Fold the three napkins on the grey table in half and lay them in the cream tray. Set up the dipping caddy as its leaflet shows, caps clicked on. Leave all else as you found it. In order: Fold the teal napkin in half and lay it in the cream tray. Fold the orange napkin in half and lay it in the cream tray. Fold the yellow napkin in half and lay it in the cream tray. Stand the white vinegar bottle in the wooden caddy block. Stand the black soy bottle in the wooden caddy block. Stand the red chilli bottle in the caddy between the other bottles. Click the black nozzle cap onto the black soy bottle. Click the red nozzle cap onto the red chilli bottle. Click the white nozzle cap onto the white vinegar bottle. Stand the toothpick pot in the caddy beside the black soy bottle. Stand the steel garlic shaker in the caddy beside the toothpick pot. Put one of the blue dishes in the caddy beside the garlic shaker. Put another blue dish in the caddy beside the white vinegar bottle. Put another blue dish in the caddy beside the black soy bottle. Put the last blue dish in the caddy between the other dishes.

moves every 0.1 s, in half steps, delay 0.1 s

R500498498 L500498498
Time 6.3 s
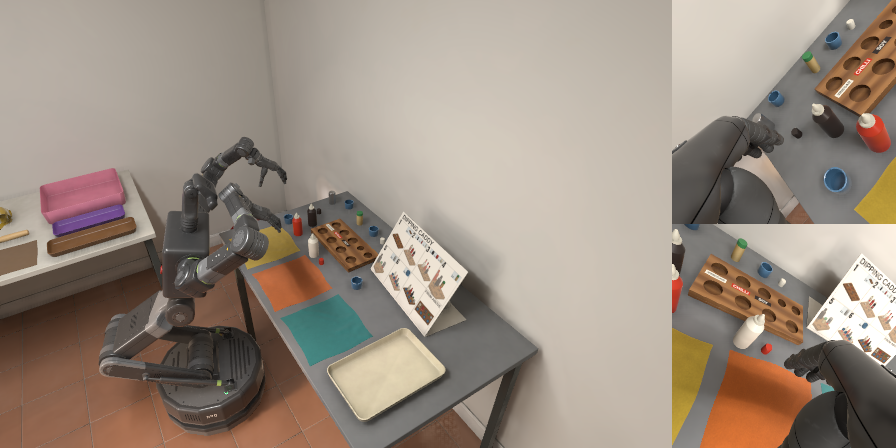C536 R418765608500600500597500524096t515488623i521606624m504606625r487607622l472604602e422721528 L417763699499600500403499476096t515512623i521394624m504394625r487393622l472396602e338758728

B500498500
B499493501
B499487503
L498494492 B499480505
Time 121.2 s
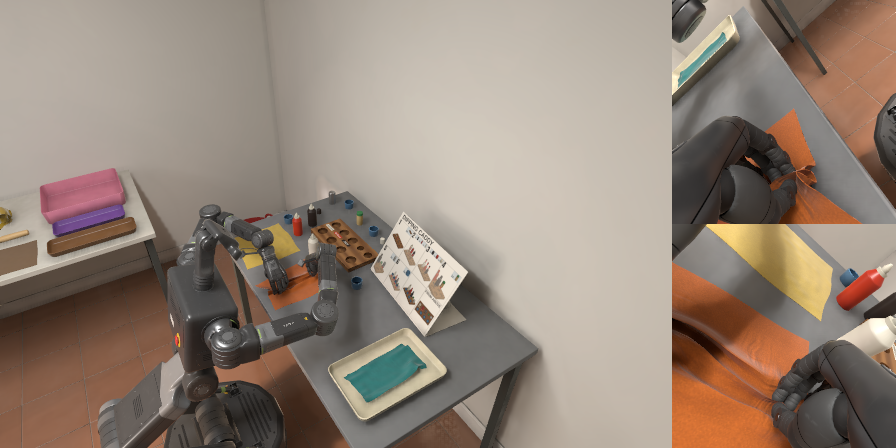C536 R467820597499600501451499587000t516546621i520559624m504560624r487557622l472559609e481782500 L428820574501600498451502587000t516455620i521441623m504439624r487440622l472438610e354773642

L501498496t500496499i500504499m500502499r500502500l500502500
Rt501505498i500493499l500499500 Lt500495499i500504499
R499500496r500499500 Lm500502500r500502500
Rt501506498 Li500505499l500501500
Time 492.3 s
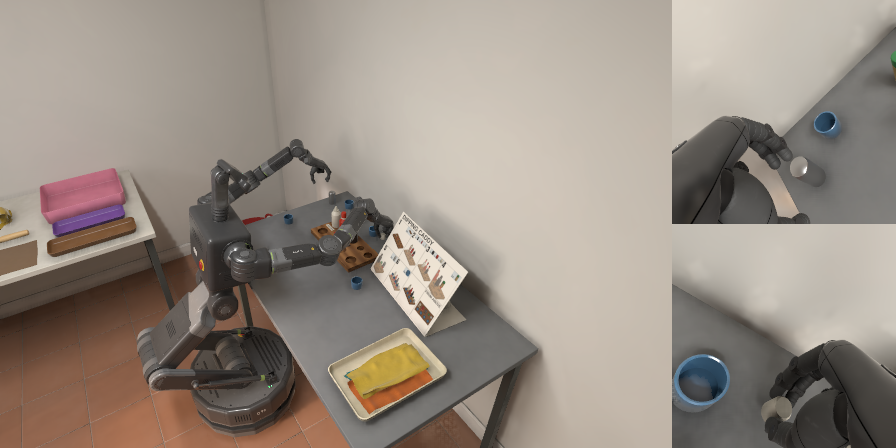C536 R547809655500600499593500538014t516532624i524562625m506561625r490540559l479540554e484770577 L473782735500600500406500466053t515487624i524419625m506419625r490460566l479461560e382772718

R480402513500490500500i497485495r500501498l500501498
R474404520500488500500t502527489m500486494r500501498
R469414525500486500500t502528488i498484494l500501499
R461432529500484500500r499501499
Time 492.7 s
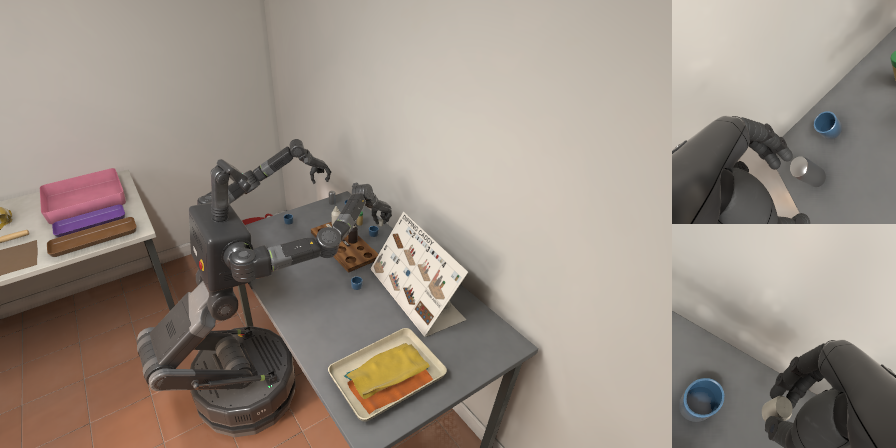C536 R543789659500600500589500545014t516533624i524562625m506561625r490541556l478542551e484760580 L472782735500600500406500466053t515487624i524419625m506419625r490460566l479461560e382772718

R452448531500482500500i497484494m500486493r499502499
R436462535500478500500t502529487e494480511
R423464540500476500500
R411472542500474500500t502530486i497483493m499485492
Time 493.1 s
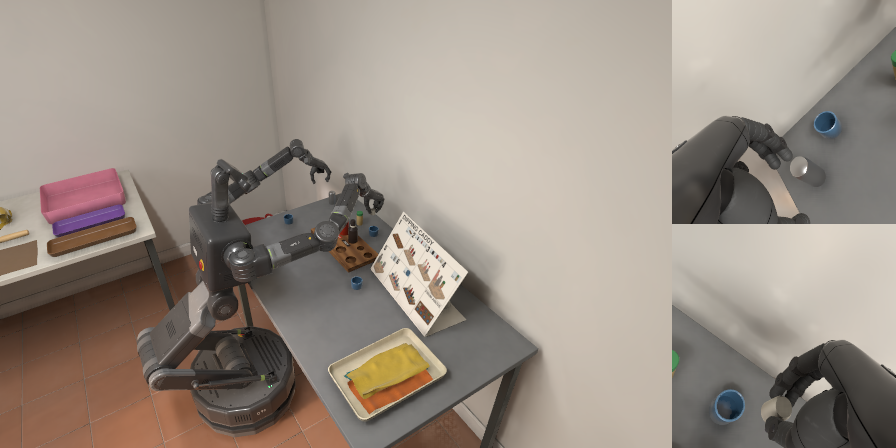C536 R531781666501600500582500557014t516533624i524562625m507562625r490543556l478542551e482756582 L473782735500600500406500466053t515487624i524419625m506419625r490460566l479461560e382772718

R405478543500474502500t502531486
R405488541500474502500i497482493m499484492
R410494538500474500500t503532485
R410502538500474500500
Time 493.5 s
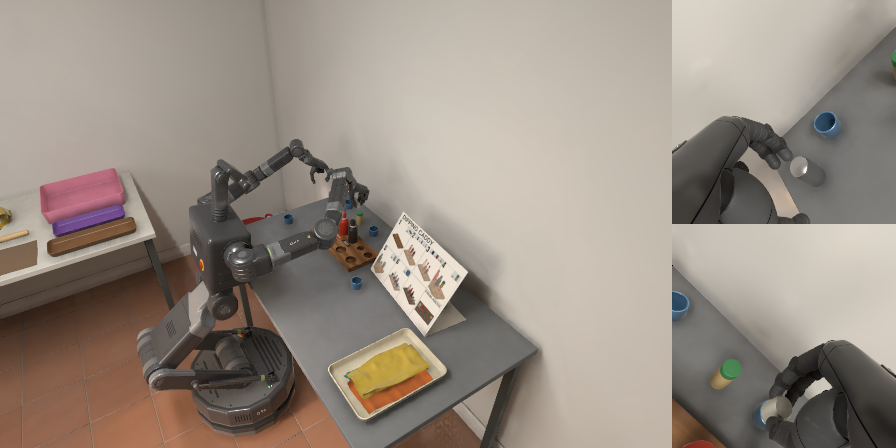C536 R516778674500600500573500568014t515533624i525562625m506562625r490543556l478542551e481756584 L472782735500600500406500466053t515487624i524419625m506419625r490460566l479461560e382772718

R408504537500474500500
R415508531500478502500
R428510526500482502500e489506517
R447514518500488502500
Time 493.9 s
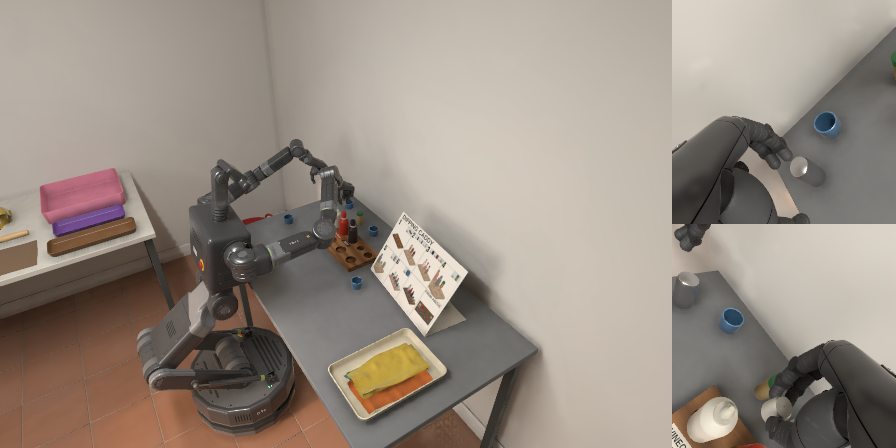C536 R498780682500600500560500580013t515533624i525562625m507562625r490543556l478542551e479759588 L472782735500600500406500466053t515487624i524419625m506419625r490460566l479461560e382772718

R464514512500494500500
R479512505
R488508503
hold
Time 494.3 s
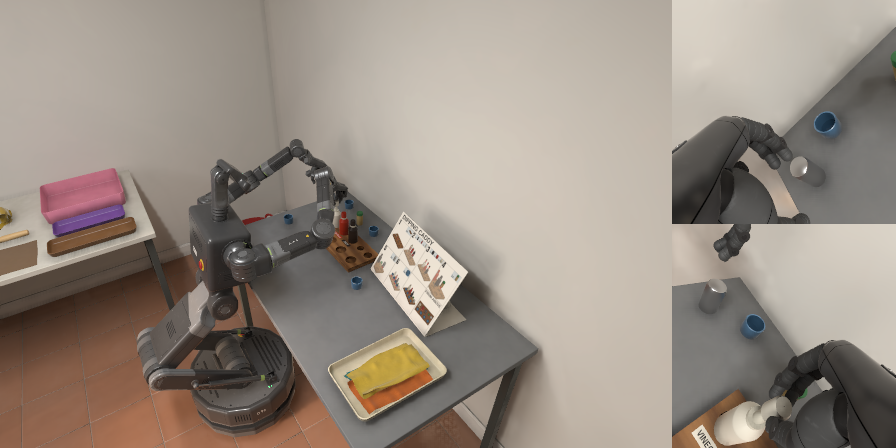C536 R493783684500600499558500582013t515533624i525562625m507562625r490543556l478542551e478760589 L473782735500600500406500466053t515487624i524419625m506419625r490460566l479461560e382772718

hold
R499498496
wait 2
R499498496502500498500
R499500494501500496500
R499506494501500494500
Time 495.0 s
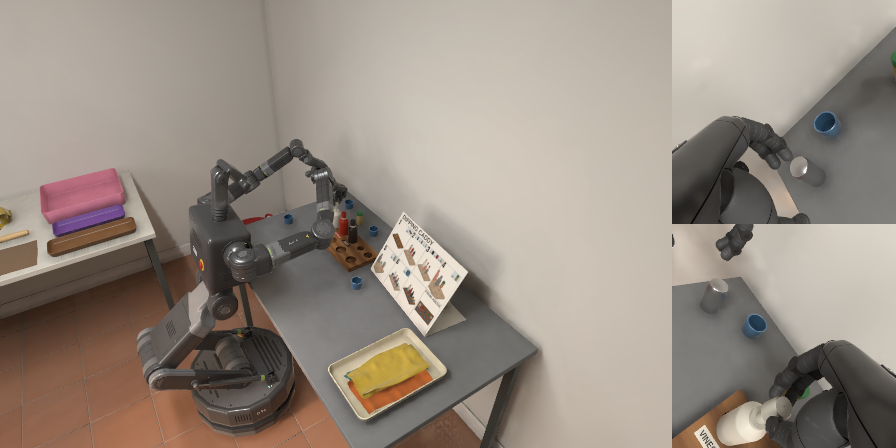C536 R492783685500600500558500582013t515533624i525562625m507562625r490543556l478542551e478760589 L473782735500600500406500466053t515487624i524419625m506419625r490460566l479461560e382772718

R497508495
R497510495
R499512496500500498500
R499512496
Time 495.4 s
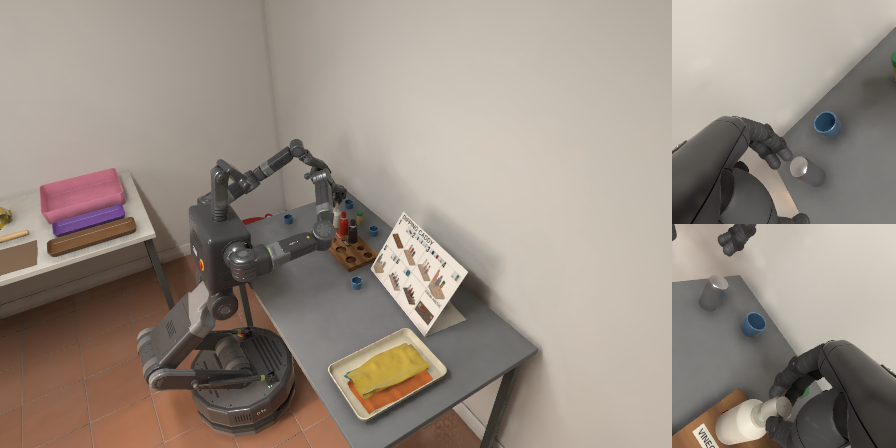C536 R492785684503600500558498582013t515533624i525562625m507562625r490543556l478542551e479761588 L473782735500600500406500466053t515487624i524419625m506419625r490460566l479461560e382772718

R500512498
R499510496
R499510496
R499510496
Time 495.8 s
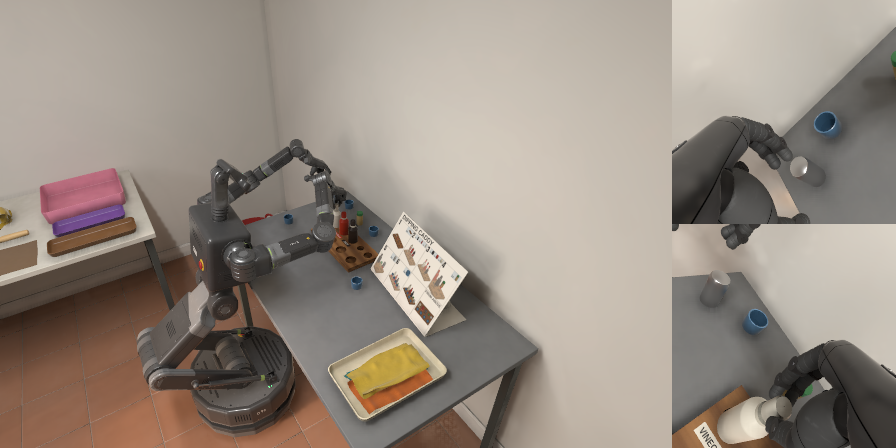C536 R492788684504600500558498582013t515533624i525562625m507562625r490543556l478542551e479763588 L473782735500600500406500466053t515487624i524419625m506419625r490460566l479461560e382772718

R500508498i496482493
R499510496
R499512496
R499514496
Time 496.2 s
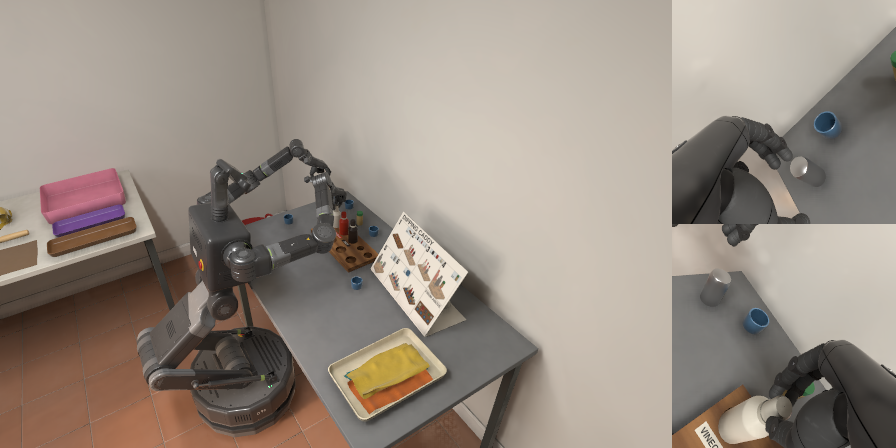C536 R492789684504600500558497582013t515533623i525562625m507562625r490543556l478542551e479764588 L472781735500600500406500466053t515487624i524419625m506419625r490460566l479461560e382772718

R500516498
hold
R499514496
R499510496
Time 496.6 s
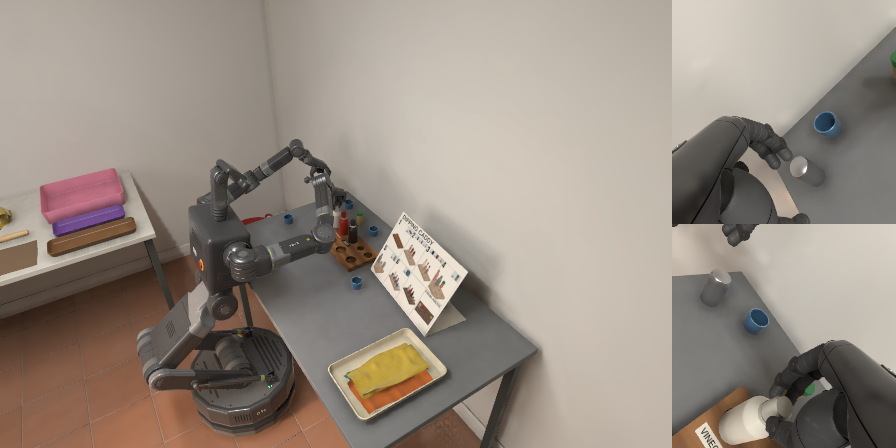C536 R492789684504600501558497582013t515533623i525562625m507562625r490543556l478542551e479764588 L472782734500600500406500466053t515487624i524419625m506419625r490460566l479461560e382772718

R499506496
R499500496
R499496496
R499494496t503531486i495481492
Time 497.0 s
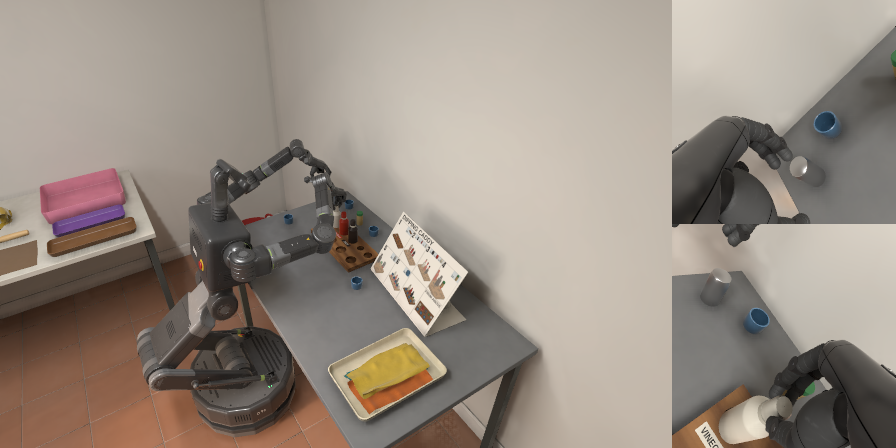C536 R492789684504600500558498582013t515533623i525562625m507562625r490543556l478542551e479764588 L473782735500600500406500466053t515487624i524419625m506419625r490460566l479461560e382772718

R499492496
R499490496
R499488496
hold
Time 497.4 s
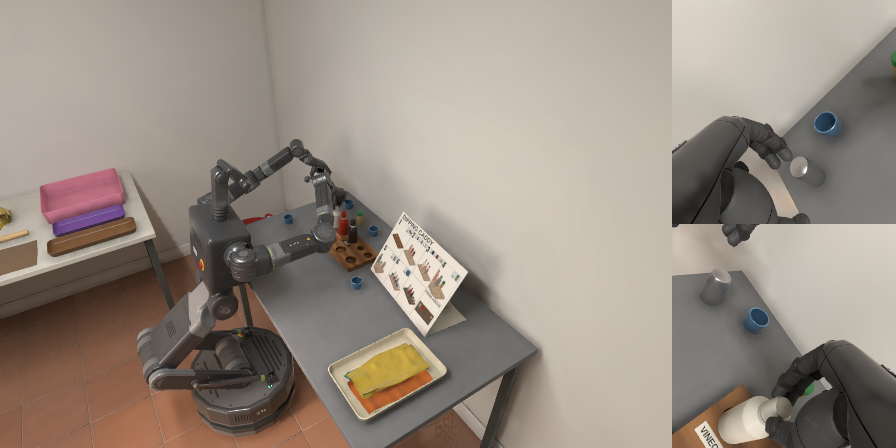C536 R492788684504600500558498582014t515532624i522562625m507562625r490543556l478542551e479764588 L473782735500600500406500466053t515487624i524419625m506419625r490460566l479461560e382772718

hold
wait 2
R500500498
R500502498
R499504496
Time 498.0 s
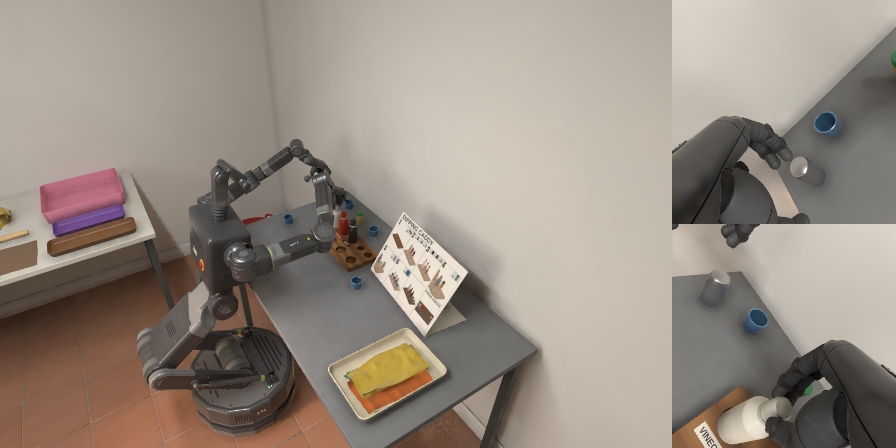C536 R492788684504600500558498582014t515532624i522562625m507562625r490543556l478542551e479763588 L473782735500600500406500466053t515487624i524419625m506419625r490460566l479461560e382772718

R499504496t502525491i499485495m499488495
Rt500509498i500495499m500496499
Rt500499500i500501500m500501500
Ri499501500m500502500
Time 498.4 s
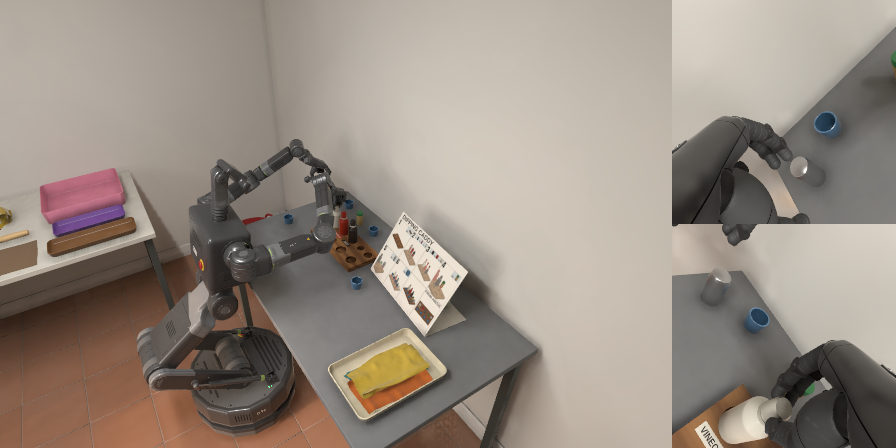C536 R492789684504600500558498582016t516531624i523563626m506562625r490543556l478542551e479764588 L472781735500600500406500466053t515487624i524419625m506419625r490460566l479461560e382772718

Rt500499500i499502500m500502500
Rt500498500i499502500m500502500
Rt500494500i500505500m500506500r500499501l500499501
Rt500490500i501509500m500508500r500499502l500500503
Rt500493500i502506500r500498506l500499504
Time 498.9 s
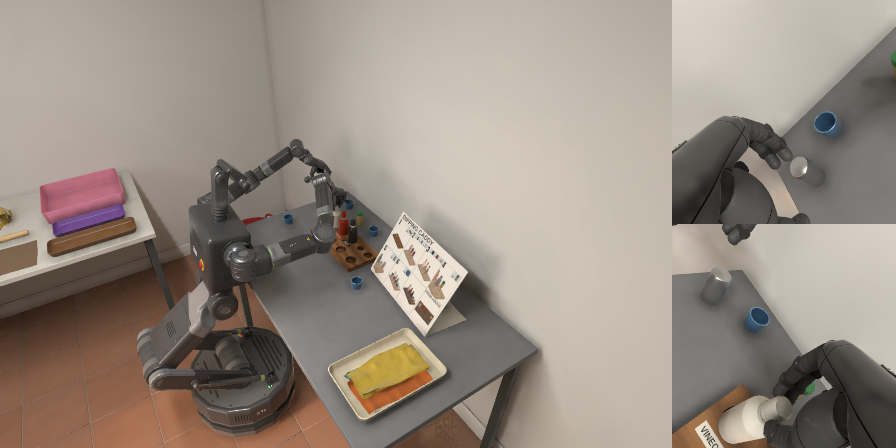C536 R492789684504600499558498582023t515528624i521567626m506566625r490543556l478542551e479764588 L473782735500600500406500466053t515487624i524419625m506419625r490460566l479461560e382772718

Ri502502500r500499504l501498506
R498496498i501500500m500502500r501497504
R500490498r500498503l501500502
R500484498500500502500t500498500i500502500m500502500r500499503l500500502
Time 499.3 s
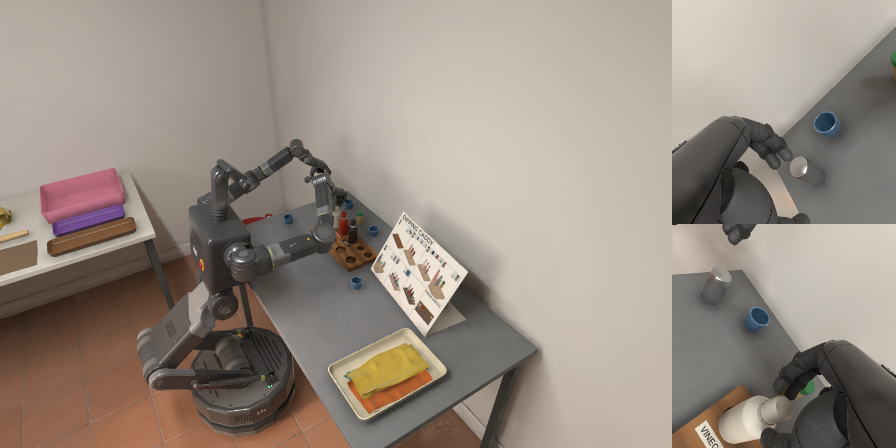C536 R492789684504600500558498582036t515521624i524572626m506572625r490540561l478540557e479764588 L473782735500600500406500466053t515487624i524419625m506419625r490460566l479461560e382772718

R499472496501500504500m500502500
R500464498t500497500i500502500m500502500r500500502
R508462500501502504500t500497500i500503500m500503500r500501501l501499501
R519468504504508507500r500501501
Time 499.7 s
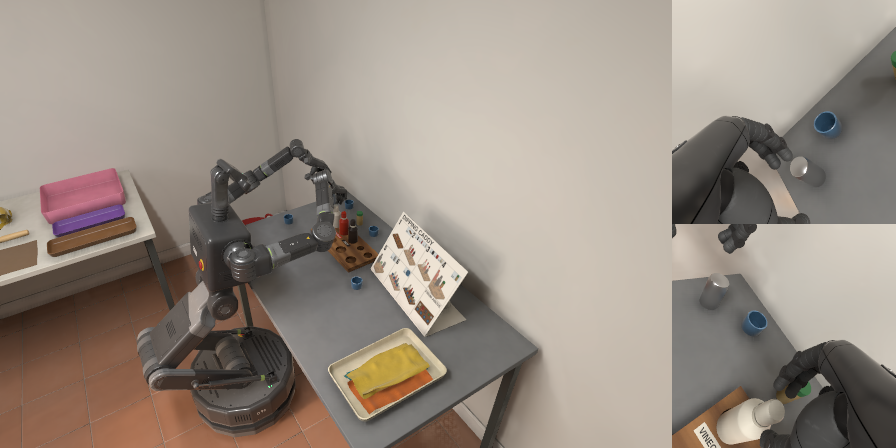C536 R492784684502600500558499582041t515519624i524575626m506575625r490539565l478540559e478761589 L473782735500600500406500466053t515487624i524419625m506419625r490460566l479461560e382772718

R541474509506518511500t500497500i500503500m500503500r500501501
R561482515511524514500e488478519
R570496519512526516500t500497500i500502500m500502500e484476520
R572512521513526513500i500502500m500502500e484474520 L502498500t500502500i500498500m500498500
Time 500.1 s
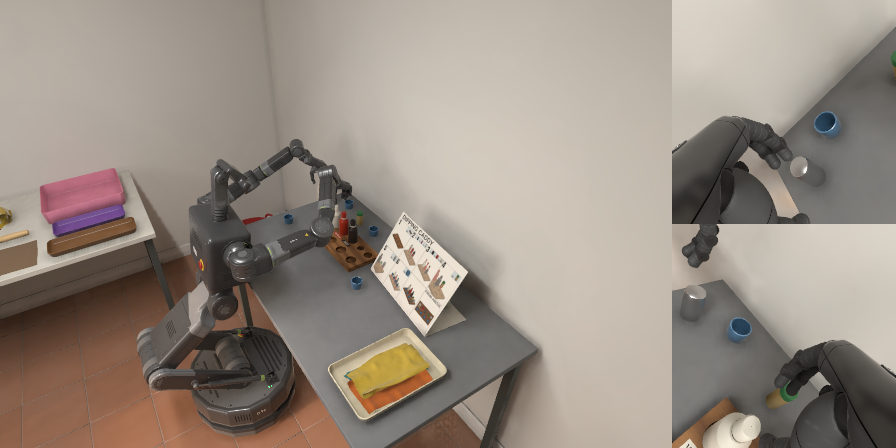C536 R501780687494600505567500574047t515516624i524578626m506578625r490540566l479539560e476757592 L473782735500600500406500466053t515487624i524419625m506419625r490460566l479461560e382772718

R570530521513526512500t500498500i500502500e480482523 L512506508496502499500
R570542519514526509500e479490527 L524518517491504496500i500498500m500498500
R563554517514522509500m500501500e478502529 L539536530487504495500t500502500i500498500m500498500
R554560515514518507500e476514530 L547550539484504493500
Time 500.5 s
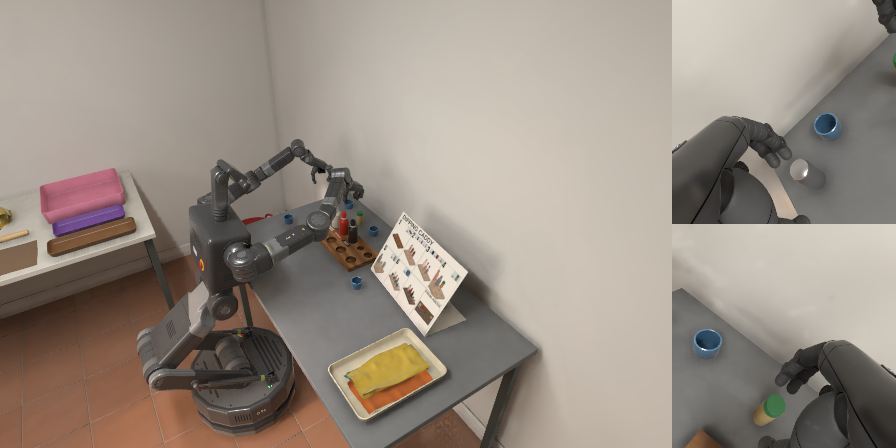C536 R514786692487598514579501562051t515514624i524580626m507580625r490540566l479539560e473754597 L476784737501600496405500468057t515489624i524417625m506417625r490460566l479461560e385772717

R539568508511514506500 L547564539484504493500
R523574503509510504500m500499500 L542570534486502493500t500499500i500501500m500501500
R510568500505506503500 L531574522491500496500
R503552497t500501500 L517572511495500497500
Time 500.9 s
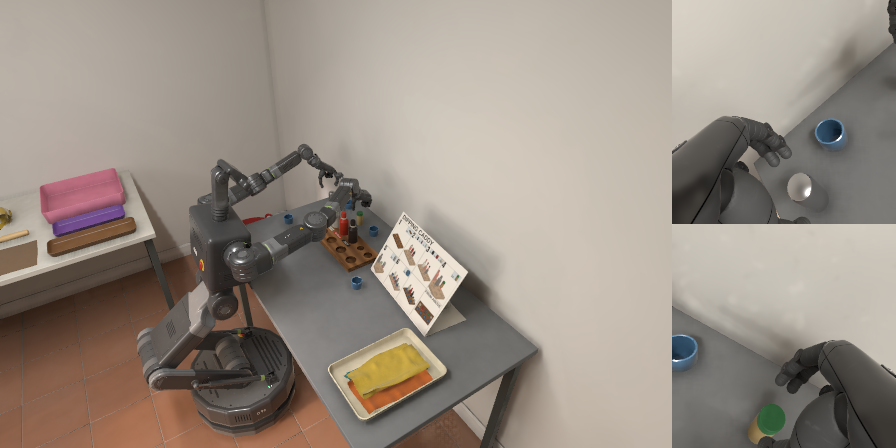C536 R522800694485596522584500555051t515514624i524580626m507580625r490540566l479539560e471760600 L485797744505599484405500470058t515490624i524417625m506416625r490460566l479461560e393774712

R497530497 L507556503m500501500
R497518495 L500536500
L499514496
hold
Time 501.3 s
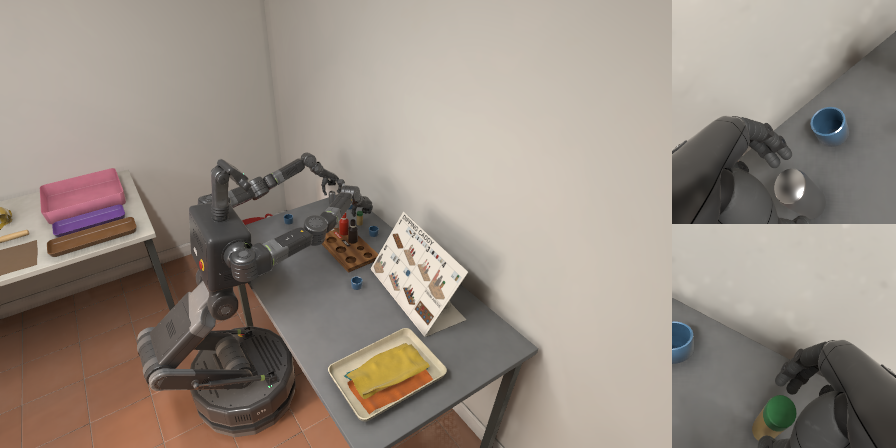C536 R522806694485596522584501555050t515514624i524580626m507579625r490540566l479539560e471763600 L487807745506598483405500470057t515489624i524417625m506417625r490460566l479461560e393778712

hold
hold
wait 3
R495496495
hold
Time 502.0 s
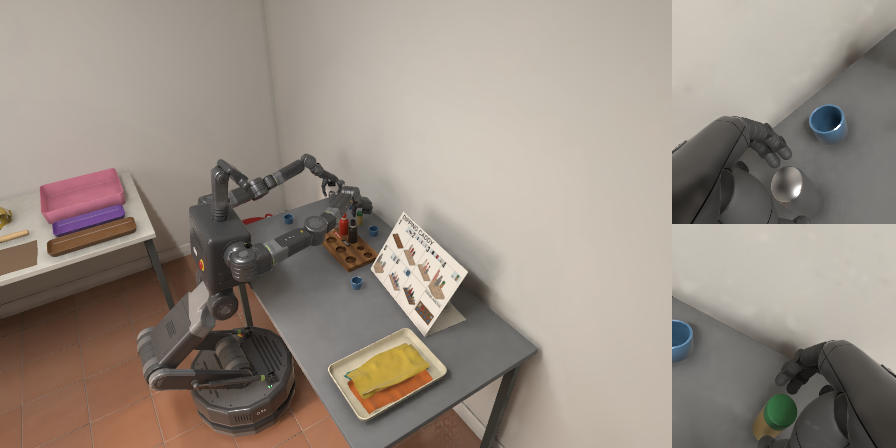C536 R522807694485596522584501554050t515514624i524580626m507579625r490540566l479539560e471763600 L487808745506598483405500470057t515489624i524417625m506418625r490460566l479461560e393778712

R497498495
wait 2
R497496495i500499500m500499500 L499498496t500499500i500501500
R496496493t500506500i500497500m500497500r500500499l500500499 L499498494t501494500i499503500m500503500l500500499
Rt500502500i500498500r500500501l500500499 Lt500497500i500503500m500502500l501500500
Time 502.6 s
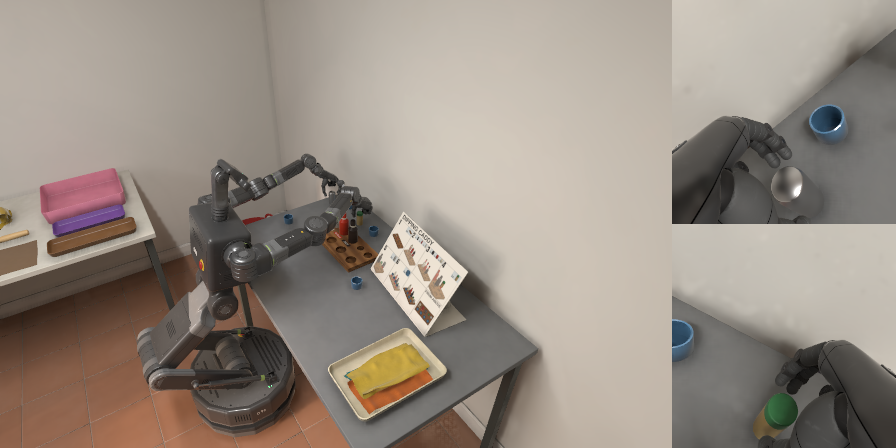C536 R522807694485596522584501554050t515514624i524580626m507579625r490540566l479539560e471763600 L487808745506598483405500470056t515489624i524417625m506418625r490460566l479461560e393778712

Rt500507500i500493500m500493500l500501500 Lt500493500i500507500m500507500
R499498494t500510500i500488500m500489500r500500501l500500501 Lt500490500i500512500m500511500
Rt500511500i500487500m500488500 Lt500489500i500512500m500512500
Rt500510500i500494500m500494500 Lt500490500i500510500m500511500
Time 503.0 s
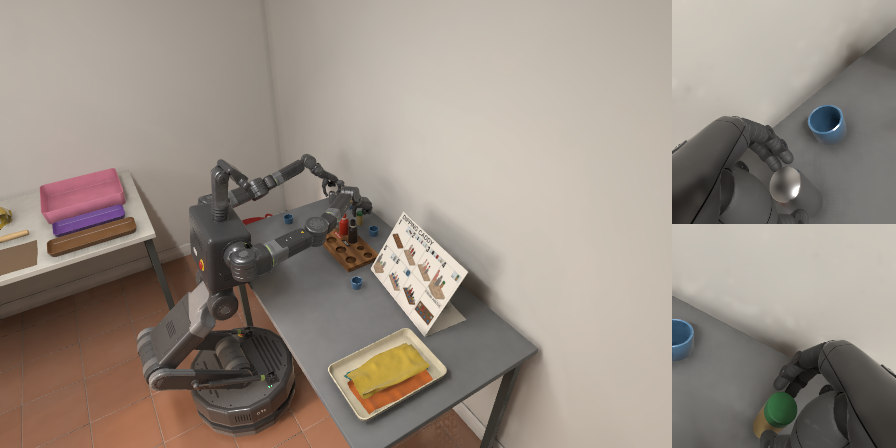C536 R522806694485596522584501554035t515522624i524572626m506572626r490540567l479539560e472763599 L487808744506598483405500470041t515481624i524425625m506425625r490460566l479461560e393779712

Rt500499500i500497500 Lt500496500i500504500m500505500
Rt500508498i499496499m500495498r500500498l500500499 Lt500498499i500501499m500501499
Rt501516495i499491497m499491496r500500497l501500497 Lt501489497i499505498m500504497r500500498l500500498
Rt502522493i499490496m499489495r500500497 Lt502481495i499508498m500508497r500500497
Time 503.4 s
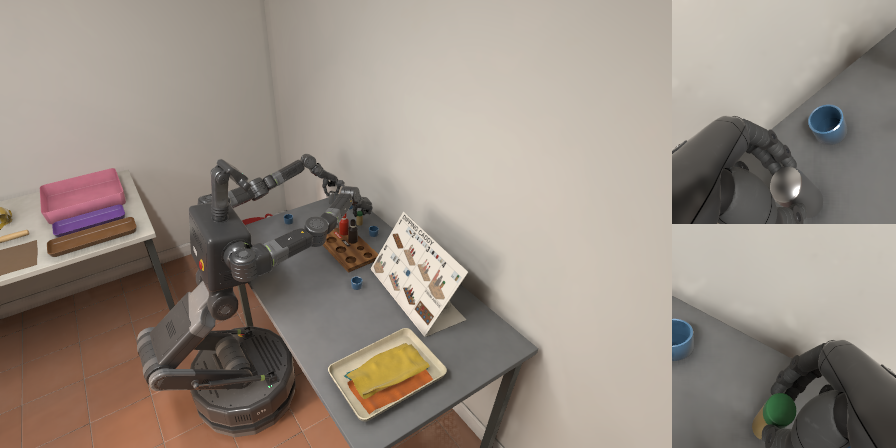C536 R522806694485596522584501554026t515525625i524566626m507567626r490540566l479539560e472763599 L487808745506598483405500470031t515477624i524432625m506432626r490460566l479461560e393779712

Ri499491497r500500497l501501497 Lt502480495i499509498m500509497l500500497
R497490495t502522493i498490497m500488496r500500497l501500497 Lt501480495i499510498m500510497r500500497
R497484495r500500497 Li498511498r500500497l501500497
R499472494t501521494r500500497l500500498
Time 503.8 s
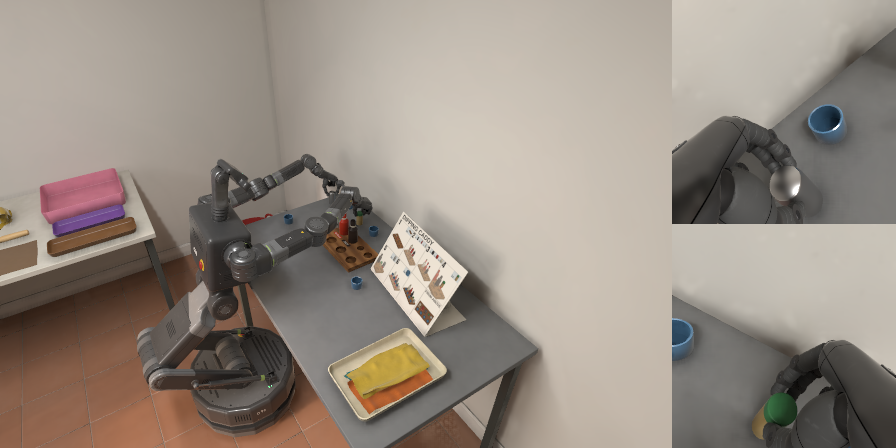C536 R522806694485596522584501554023t515527624i524565625m506566625r490540562l479540556e472763599 L487808744506598483405500470028t515475624i524432625m506432625r490460562l479461557e393779712

R500462492 Li498511497m499510497r500500497l500499498
R509448474r500501497l500500498 Lt502480495l500500498
R517444449e540474448
R528456424l500501498e554482420 Lr499499498l500499498
